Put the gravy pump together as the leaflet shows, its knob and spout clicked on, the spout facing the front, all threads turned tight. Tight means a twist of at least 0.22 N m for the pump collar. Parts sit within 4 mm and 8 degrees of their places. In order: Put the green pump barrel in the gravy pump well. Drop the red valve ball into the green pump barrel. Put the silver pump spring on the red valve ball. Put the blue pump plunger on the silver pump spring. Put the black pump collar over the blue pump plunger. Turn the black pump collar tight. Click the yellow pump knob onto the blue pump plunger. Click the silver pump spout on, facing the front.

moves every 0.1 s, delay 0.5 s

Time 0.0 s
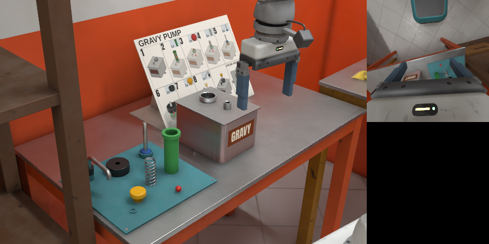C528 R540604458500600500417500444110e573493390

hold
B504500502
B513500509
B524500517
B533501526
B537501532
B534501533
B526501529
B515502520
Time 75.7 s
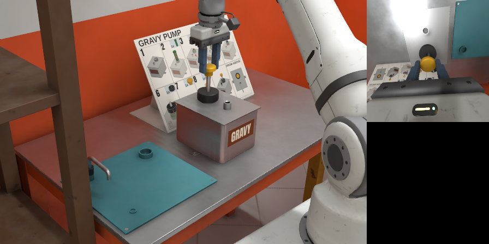C528 R516625553500600501428500431038e543535471

hold
hold
R501501500500500500500
R501500499
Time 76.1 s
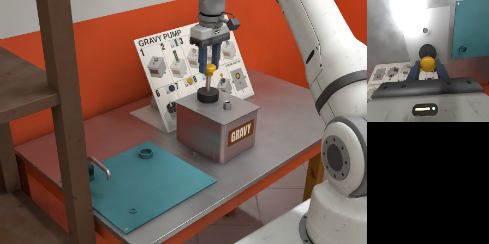C528 R516626553499600500428500431038e543535471

R501496499
R501492499
R500487500
R500486500
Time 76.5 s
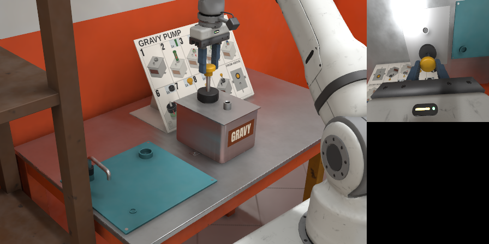C528 R516626553500600500428500431038e543535471

R500489500499500499500
R501494500
hold
hold
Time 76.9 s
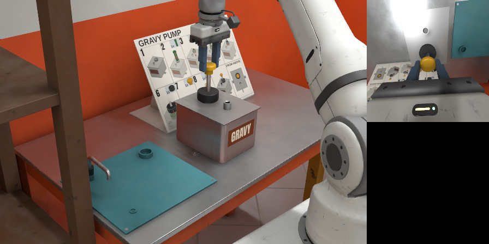C528 R516624553499600501428500431038e544534470

hold
R500502499
R500506499
R501510499
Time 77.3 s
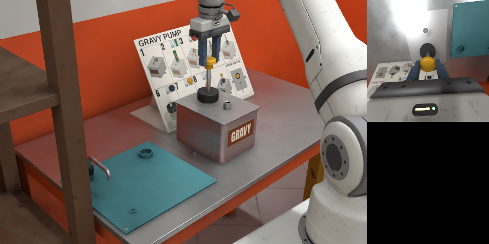C528 R516620553500600500428500431038e544533469

R501512500
R501510500
R501506499
hold
hold
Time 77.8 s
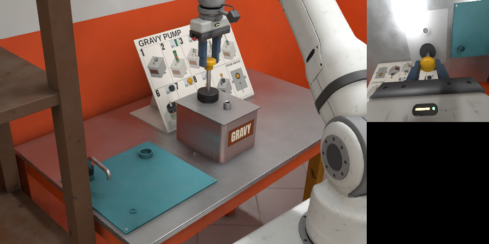C528 R516621553500600500428500431038e543533470

R500500500
hold
R500500499500499500511
hold
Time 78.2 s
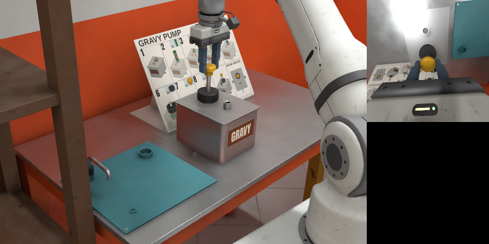C528 R516625553500600500428500431038e543535471

R501500500
hold
R500498500
R500491500
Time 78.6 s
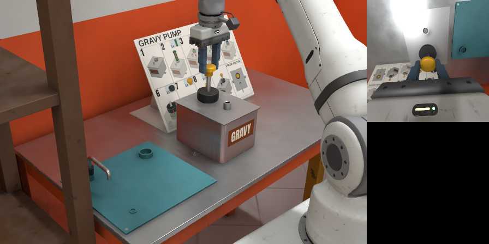C528 R516626553500600500428500431038e543535471

R498483498
R487479491
R475481482501500500500
R464494475501500501500
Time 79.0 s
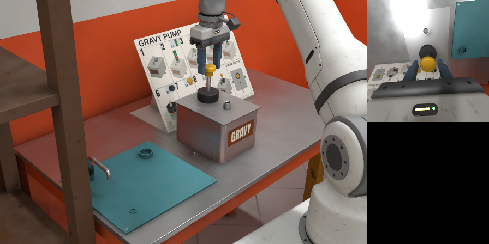C528 R516626553500600500428500430049e543535471

R459507471501500501500
R458516471501500501500
R458519470501500502500
R458520470501500502500
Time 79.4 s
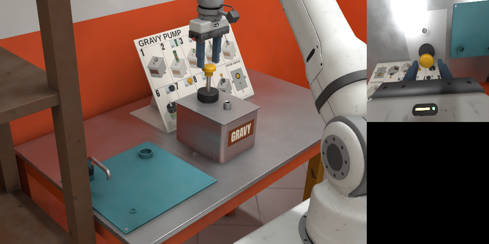C528 R514620552500600500428500430049e543532468

R459521471502500501500
R459523471502500501500
R459523471501500502500
R460523472501500502500
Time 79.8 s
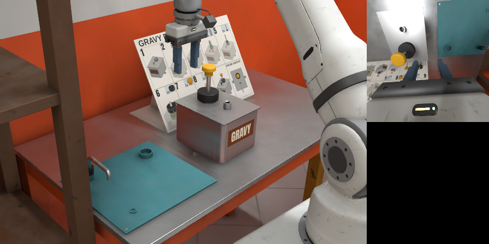C528 R500620541499600501428500430049e536527461

R460524472
R460525471501500501500
R460524471501500502500
R460524471501500502500
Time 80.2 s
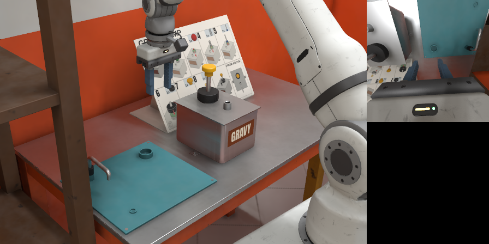C528 R480631525497600504428501430049e527526456

R461523472501500502500
R464521474501499501500
R469517478501499501500
R478512485
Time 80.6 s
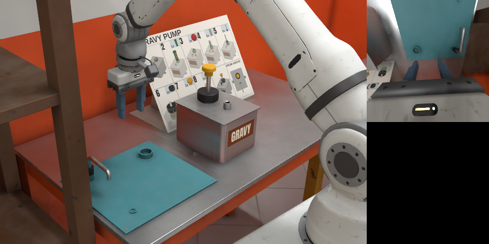C528 R463641512495600506428500430049e516530452

R488507491
R495502496
hold
hold
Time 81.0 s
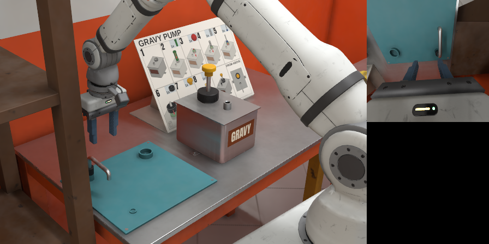C528 R447652499493600507428500430049e506536448

hold
R499509502500500500493
R498519504
R497530505
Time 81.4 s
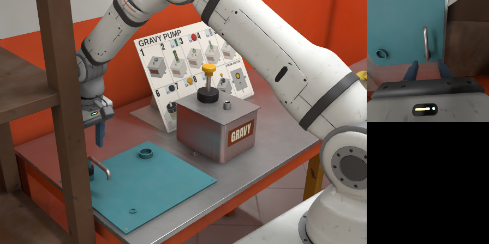C528 R440655494493599508429500430049e502539446

R498536504
R499533502
R498523501
R499511500
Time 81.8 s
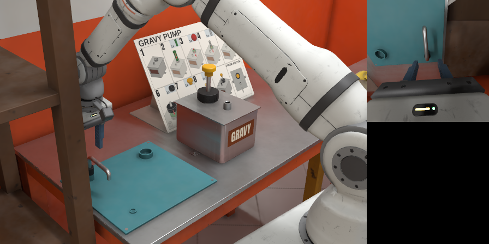C528 R440658495492599508429500430049e501540446

R500503500
hold
hold
R500499500500501500471
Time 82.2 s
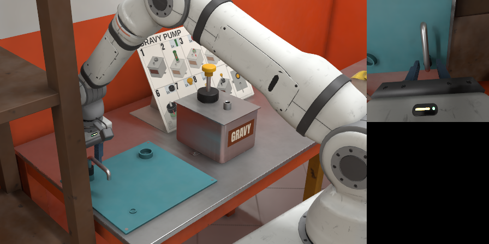C528 R439672496493599507429500430042e497550450

hold
R500500500500500500500
R500500500
hold
hold
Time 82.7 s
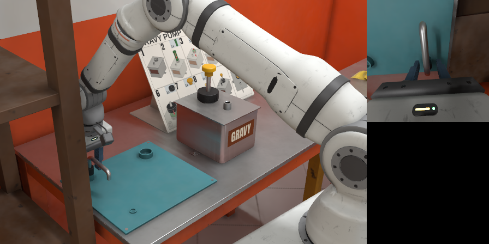C528 R439674496492599508429500430042e496552450

R500498500
R501491499500500500492
R503482499
R510472502
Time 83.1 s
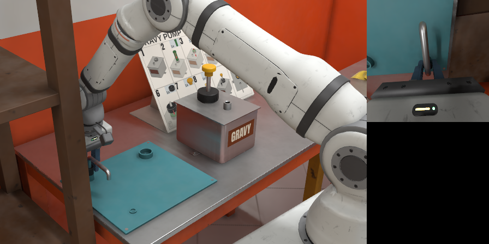C528 R439674496493599508428500430021e496552450

R520465507
R532465513499500499500
R541469517498500498500
R545474519
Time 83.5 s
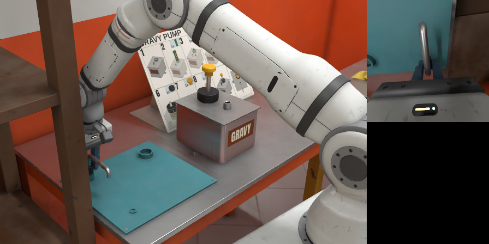C528 R439671496493599508428500430021e497551450

R546478520499500499500
R547480520499500498500
R548481520498500498500
R548483520
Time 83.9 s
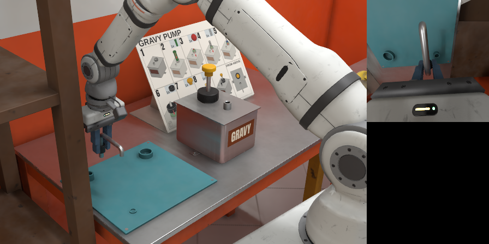C528 R449657501493600507428500430021e504540449

R549484521499500499500
R549485521499500498500
R549486520
R549487520499500498500
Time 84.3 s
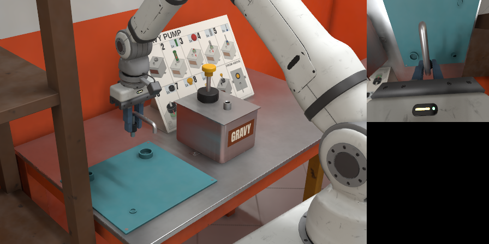C528 R469647510495600505429500430021e517530453

R550488520498500498500
R550489522
R549490522499501499500
R548492520499501498500
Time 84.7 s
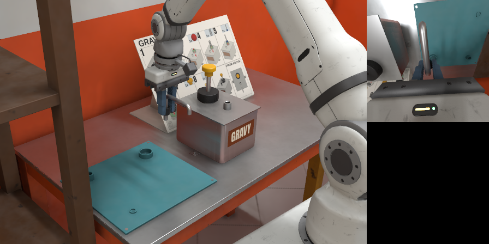C528 R490641520496600503429500430021e529525456

R545496518499500498500
R534500514
R522504509
R510504505
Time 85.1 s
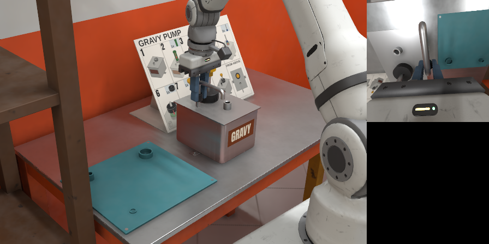C528 R511636531498600501428499430021e540523460

hold
hold
R500499499
hold
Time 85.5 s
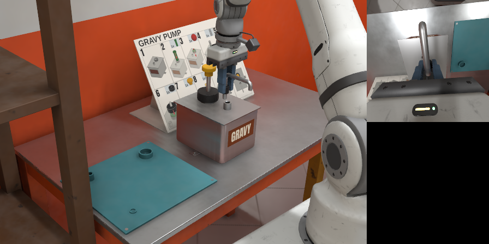C528 R528634538500600500428500430021e548524464

hold
R500501500
R500503500499501501500
R500505500
R501506500
R500505500
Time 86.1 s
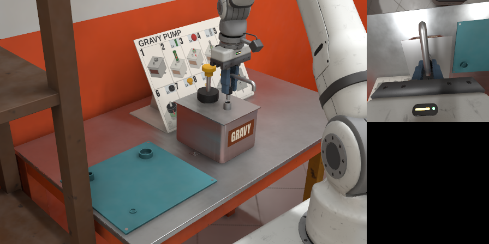C528 R529635539500600500428500430021e549525465

R500505500
R500506500
R501506499
R501506499
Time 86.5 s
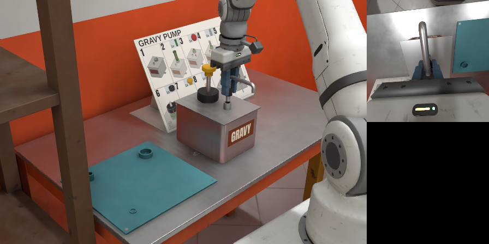C528 R529637539499600499428499431021e550526466

R501505499
R501505499
R501506499
R501506499
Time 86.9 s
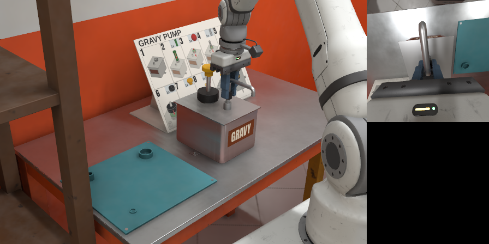C528 R529639539499600499428499431021e549527466

R501506499
R501509499
R501511499
R500513499
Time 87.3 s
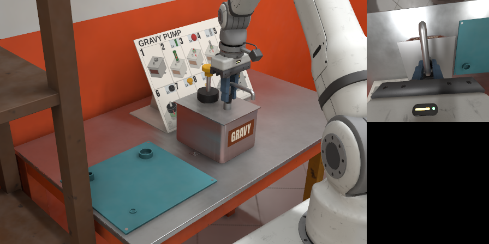C528 R529642539499600499428499431021e549528467

R501515499
R501517498
R500501501499500500500
R500500500
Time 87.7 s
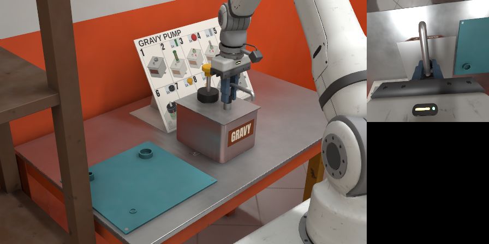C528 R529642539499600500428499431021e549529468

hold
hold
hold
hold
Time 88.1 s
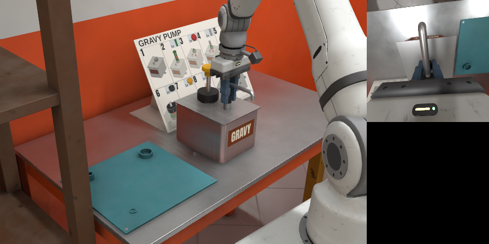C528 R529643540499600500428499431021e549529468

R501498499499500500500
R501497499
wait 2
R500499499500500500500
hold
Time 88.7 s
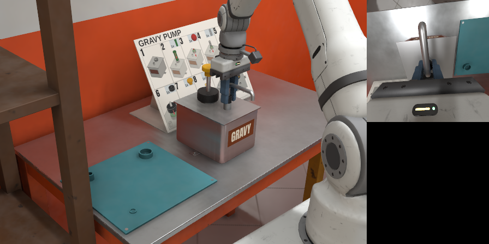C528 R529643540499600500428499431021e549529468

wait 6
R500500500500500500520
hold
hold
hold
hold
hold
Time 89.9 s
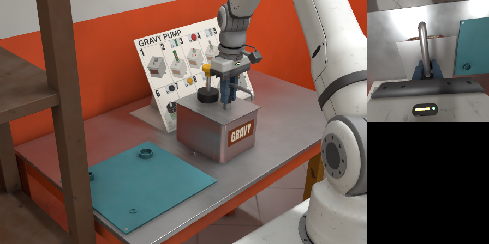C528 R529643540499600500428499431021e549529468

R500498499
R501492499
R501484499499500500500
R501474500
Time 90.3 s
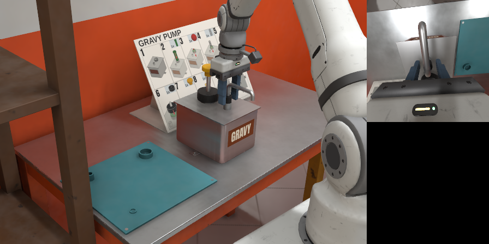C528 R529643540499600500428499431041e549529468

R500467500
R501460499
R502457498
R504459496
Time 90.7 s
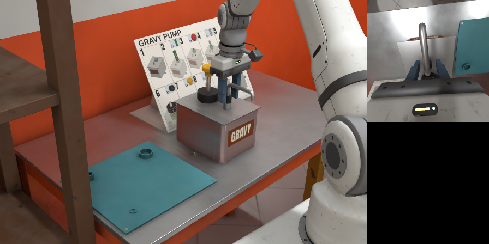C528 R529641539499600499428499431041e549528467

R506465493
R507475492
R506484494
R503493497
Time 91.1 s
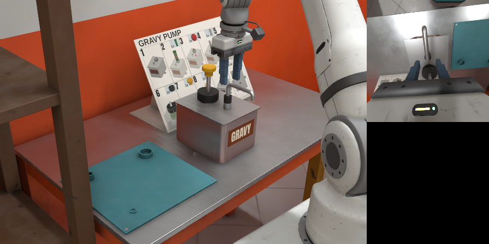C528 R530625539499600499428499431041e550523462

hold
R500500500
hold
hold
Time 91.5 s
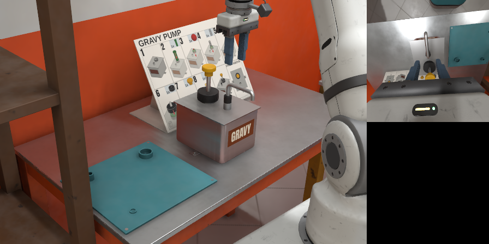C528 R532612536499600499428499431041e553516455

hold
hold
hold
hold
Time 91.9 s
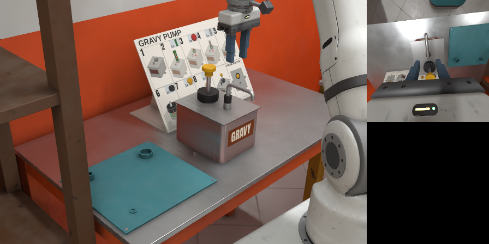C528 R533611536499600499428499431041e553515454

hold
hold
hold
hold
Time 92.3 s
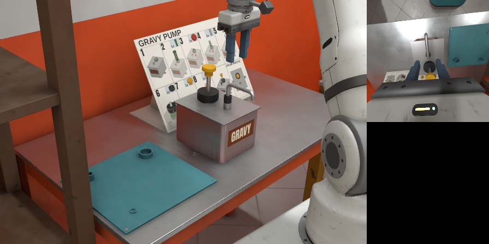C528 R533611536499600499428499431041e553515454

done
